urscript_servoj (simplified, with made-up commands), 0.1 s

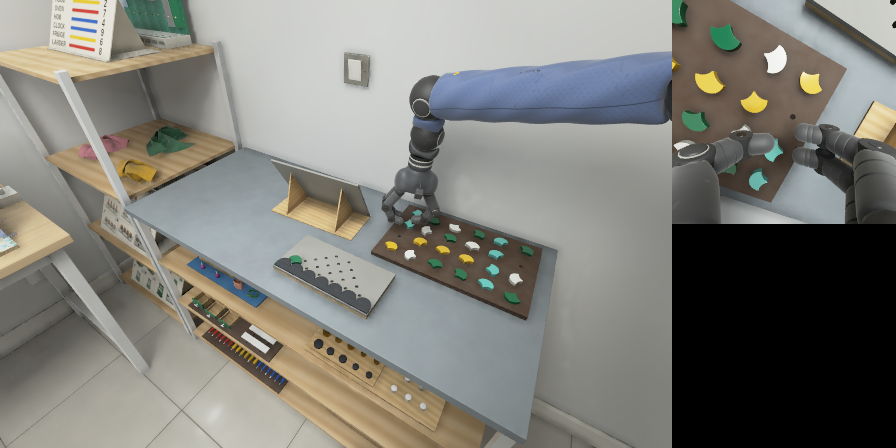R joints 104 22 -114 81 -71 18 62, 892 -100 57, -1 5 -100, 5 100 5, 21, tips 0 -22 158, 15 21 160, -15 21 160. Torso joints 601. Camera 143 7 629, 78 10 -62, 13 -99 0
servoj([1.8186, 0.3791, -1.9948, 1.4061, -1.2401, 0.3094, 1.0841])
rq_move(220)
set_thumb([0.000, -0.022, 0.158])
set_index([0.015, 0.021, 0.160])
set_middle([-0.015, 0.021, 0.160])
set_torso([0.601])

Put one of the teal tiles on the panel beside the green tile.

servoj([1.8035, 0.3688, -1.9933, 1.3359, -1.2497, 0.3043, 1.1233])
rq_move(219)
set_thumb([0.000, -0.023, 0.158])
set_index([0.015, 0.020, 0.160])
